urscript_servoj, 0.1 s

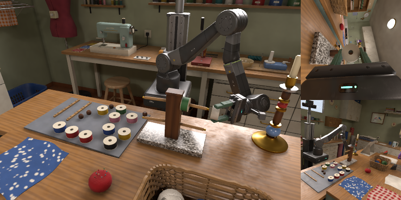R joints -59 60 90 -76 100 -121, 500 294 147, 67 -74 3, 0 4 100, 52. Torso joints 406. Base. Camera 1212 255 570, -84 -27 -48, -31 95 0
servoj([-1.0351, 1.0473, 1.5650, -1.3284, 1.7467, -2.1088])
rq_move(135)
set_torso([0.406])
set_base([0.000, 0.000, 0.0000])

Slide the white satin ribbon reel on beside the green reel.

servoj([-1.0254, 1.0415, 1.5599, -1.3389, 1.7444, -2.1208])
rq_move(157)
set_base([0.000, 0.000, -0.0001])
